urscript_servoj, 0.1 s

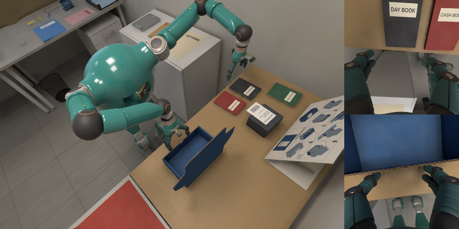R joints 144 40 -111 116 -93 61 21, 467 -9 847, 33 -3 -94, -11 -99 -1, 92, tips 0 -56 145, 12 54 147, -12 54 147. L joints 103 115 -78 105 -74 84 -74, 412 498 906, 0 0 -100, 3 -100 0, 117, tips 0 68 146, 12 -66 147, -12 -66 147. Torso joints 371. Base. Camera 802 -208 1678, -48 28 -83, 67 73 -14
servoj([2.5135, 0.6993, -1.9385, 2.0188, -1.6281, 1.0571, 0.3642]) # right
rq_move(68) # right
set_thumb([0.000, -0.056, 0.145]) # right
set_index([0.012, 0.054, 0.147]) # right
set_middle([-0.012, 0.054, 0.147]) # right
servoj([1.7989, 2.0135, -1.3671, 1.8385, -1.2839, 1.4670, -1.2989]) # left
rq_move(19) # left
set_thumb([0.000, 0.068, 0.146]) # left
set_index([0.012, -0.066, 0.147]) # left
set_middle([-0.012, -0.066, 0.147]) # left
set_torso([0.371])
set_base([0.000, 0.000, 0.0000])

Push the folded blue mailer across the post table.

servoj([2.5128, 0.6992, -1.9386, 2.0178, -1.6280, 1.0567, 0.3634]) # right
rq_move(67) # right
set_thumb([0.000, -0.055, 0.145]) # right
servoj([1.7987, 2.0126, -1.3672, 1.8375, -1.2840, 1.4669, -1.2989]) # left
rq_move(17) # left
set_index([0.012, -0.066, 0.146]) # left
set_middle([-0.012, -0.066, 0.146]) # left
set_base([0.003, 0.000, 0.0000])
